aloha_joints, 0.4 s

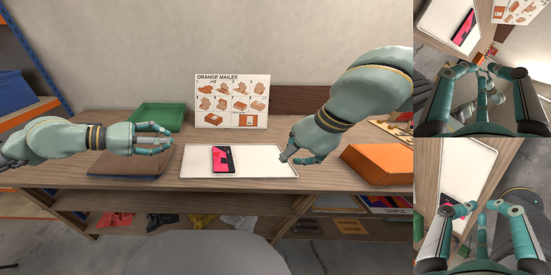R joints 133 56 -105 132 -107 101 48, 395 -241 166, 30 2 -95, -95 11 -30, 20, tips 0 -18 146, 16 9 147, -16 9 147. L joints 79 70 -66 133 -90 38 47, 440 124 191, 40 -85 -34, 86 21 47, 24, tips 0 20 147, 17 -10 147, -17 -10 146. Torso joints 253. Base. Head 0 37. Camera 112 3 452, 79 0 -61, 0 -100 0
[1.377, 1.215, -1.148, 2.316, -1.573, 0.666, 0.814, 0.17, 0.000, 0.020, 0.147, 0.017, -0.010, 0.147, -0.017, -0.010, 0.146, 2.314, 0.985, -1.839, 2.307, -1.875, 1.770, 0.840, 0.14, 0.000, -0.018, 0.146, 0.016, 0.009, 0.147, -0.016, 0.009, 0.147, 0.253, 0.000, 0.000, 0.000, 0.001, 0.650]

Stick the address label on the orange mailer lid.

[1.380, 1.212, -1.149, 2.318, -1.582, 0.668, 0.823, 0.17, 0.000, 0.020, 0.147, 0.017, -0.010, 0.147, -0.017, -0.010, 0.147, 2.314, 0.990, -1.840, 2.308, -1.875, 1.769, 0.837, 0.14, 0.000, -0.018, 0.146, 0.016, 0.009, 0.147, -0.017, 0.009, 0.147, 0.253, 0.001, 0.033, 0.000, 0.001, 0.650]
